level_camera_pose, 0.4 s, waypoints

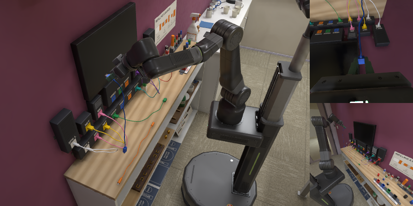R -176 605 826, -64 71 29, -42 0 -91, 19. Base. Camera 1113, 0 67 74, 100 0 0
R456651457436571529458500409019 B500500500

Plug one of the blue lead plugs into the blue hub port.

R457651458435571529459500409000
